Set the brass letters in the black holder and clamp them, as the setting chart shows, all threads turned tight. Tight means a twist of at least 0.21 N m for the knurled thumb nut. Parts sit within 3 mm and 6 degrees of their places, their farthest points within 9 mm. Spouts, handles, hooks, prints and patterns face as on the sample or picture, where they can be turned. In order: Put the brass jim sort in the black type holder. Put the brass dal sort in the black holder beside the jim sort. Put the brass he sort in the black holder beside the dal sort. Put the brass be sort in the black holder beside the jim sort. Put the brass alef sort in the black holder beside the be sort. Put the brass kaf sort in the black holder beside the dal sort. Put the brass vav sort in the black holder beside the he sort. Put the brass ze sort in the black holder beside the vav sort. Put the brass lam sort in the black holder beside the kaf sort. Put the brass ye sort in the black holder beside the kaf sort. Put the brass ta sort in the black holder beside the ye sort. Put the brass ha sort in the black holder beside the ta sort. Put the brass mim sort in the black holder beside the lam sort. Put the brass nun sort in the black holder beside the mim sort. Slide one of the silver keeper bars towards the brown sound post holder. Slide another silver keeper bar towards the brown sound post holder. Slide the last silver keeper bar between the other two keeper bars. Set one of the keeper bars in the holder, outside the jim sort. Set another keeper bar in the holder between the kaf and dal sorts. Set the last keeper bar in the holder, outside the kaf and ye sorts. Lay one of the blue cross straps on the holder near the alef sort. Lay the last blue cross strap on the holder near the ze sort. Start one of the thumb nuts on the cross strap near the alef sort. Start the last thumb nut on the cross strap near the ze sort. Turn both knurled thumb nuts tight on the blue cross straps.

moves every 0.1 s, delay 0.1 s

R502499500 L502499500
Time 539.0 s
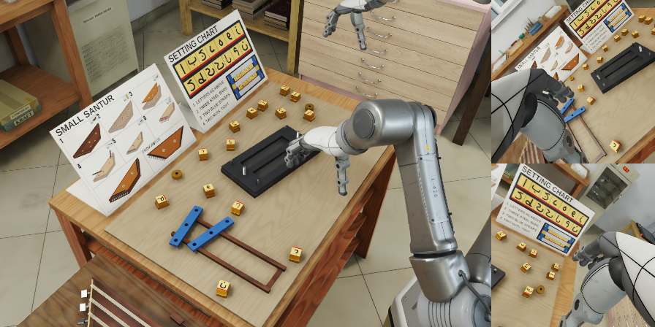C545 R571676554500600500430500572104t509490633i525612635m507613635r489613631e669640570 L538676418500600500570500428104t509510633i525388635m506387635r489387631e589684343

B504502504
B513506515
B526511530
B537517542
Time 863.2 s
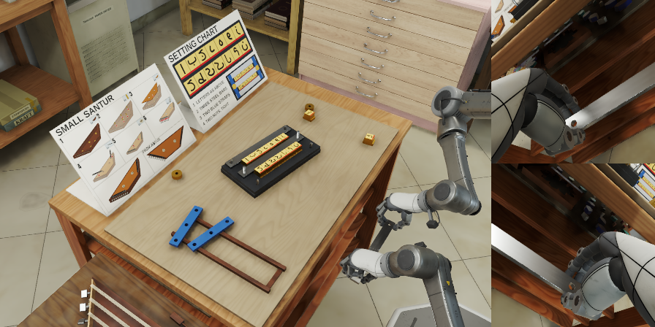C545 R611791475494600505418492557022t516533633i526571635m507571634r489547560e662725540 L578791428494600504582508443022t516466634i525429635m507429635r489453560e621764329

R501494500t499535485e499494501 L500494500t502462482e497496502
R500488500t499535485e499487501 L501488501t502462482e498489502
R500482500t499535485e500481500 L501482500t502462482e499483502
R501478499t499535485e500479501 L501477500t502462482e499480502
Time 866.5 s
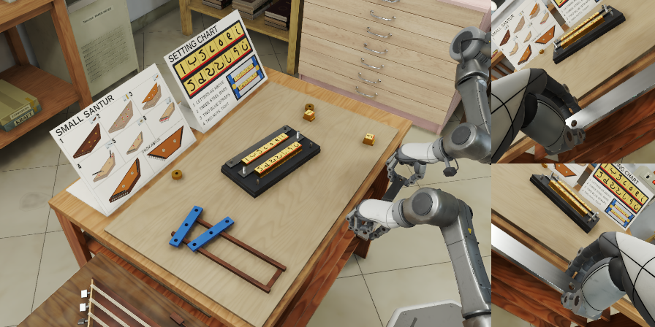C545 R607741478494600504419493559022t516533633i526571635m507571634r489547560e661674541 L573741432494600504581507442022t516466634i526429635m507429635r489453560e615718333

R468485522499502499500t499535485e491476510 L464484527500504499500t502462482
R466486523499503500500t499535485e491477508 L461486529500504499500t502462482
R465489524500503500500t499535485e490479506 L460490529499504499500t502462482
R465493524500503500500t499535485e490483504 L460493529499504500500t502462482
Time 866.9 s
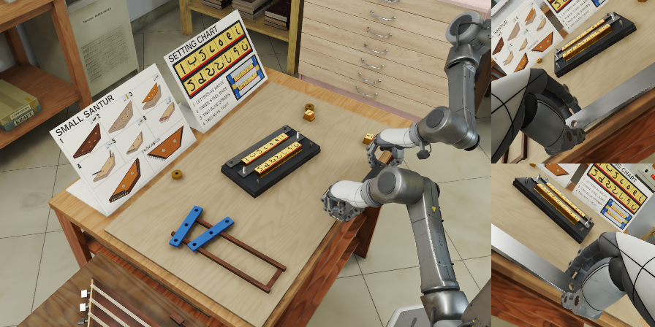C545 R590737490496600503422495563022t516533633i526570635m507570634r489547560e657665545 L554737446497600502577504437022t516466634i526429635m507429635r489453560e598717346

R464496524499503500500t499535485e490485502 L460495530500504500500t502462482
R464497524499503499500t499535485e489486501 L459497530500504499500t502462482
R464497524499503499500t499535485e488488499 L460497530500503499500t502462482
R464498524499503500500t499535485e488491498 L460497529500503500500t502462482
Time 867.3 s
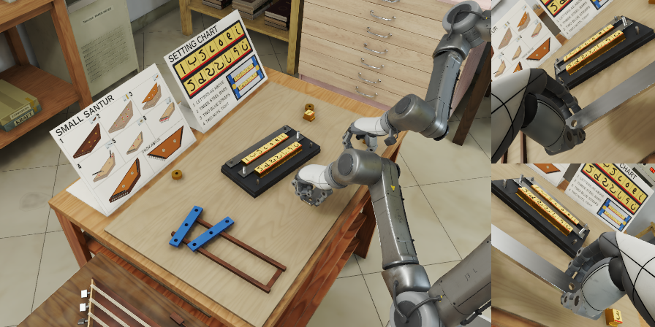C545 R577737499499600502425498567022t516533633i526570635m507570634r489547560e652660545 L538736457498600501575502433022t516466634i526429635m507429635r489453560e583713359

R464497524500503500500t499535485e485491496 L460497530500504500500t502462482
R465497523500503500500t499535485e485493495 L460497530501504500500t502462482
R465496523499503500500t499535485e484493494 L460497529501504500500t502462482
R467498522499503500500t499535485e483495492 L463498528500504500500t502462482
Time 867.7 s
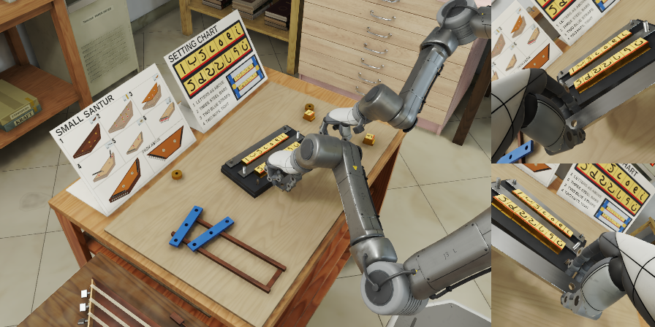C545 R561737510500600500429500571022t516533633i526570635m507570634r489547560e646656544 L520737470499600500571501429022t516466634i526429635m507429635r489453560e570706371

R470498520500503501500t499535485m499483493e484497491 L467498525500503500500t502462482
R478501515500502501500t499535485e487499492 L475500519500502500500t502462482
R487504509t499535485e491504493 L485504512t502462482
R494505504t499535485i497480492e494506494 L493505506501501500500t502462482
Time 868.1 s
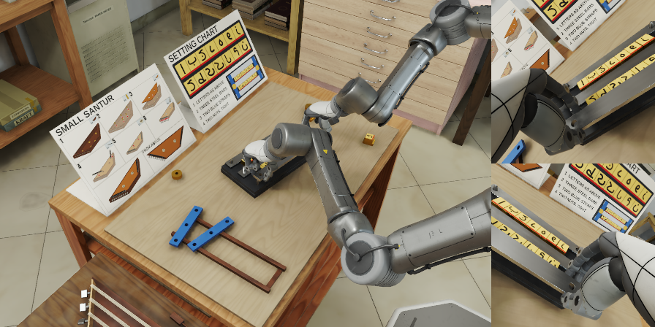C545 R551738517500600499432501573022t516533633i526571635m508571635r489547560e641655541 L509738478500600499568499427022t516466634i526429635m507429635r489453560e564699381

R499505500t499535485 L499504502t502462482
Rt499535485 Lt502462482
R501500498500500500500t499535485 L502500499t502462482
Rt499535485 Lt502462482
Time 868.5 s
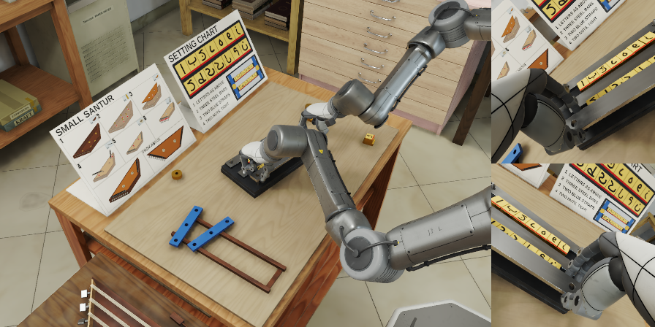C545 R550740518500600499432501573022t516533633i526570635m507570634r489547560e641657540 L508739479501600500568500427022t516466634i526429635m507429635r489453560e564699381

Rt499535485 Lt502462482
Rt499535485 L502499500t502462482
R502500499t499535485 L502500500t502462482
R502502499t499535485 L503502501t502462482
R502504499501499500500t499535485 L503503501t502462482
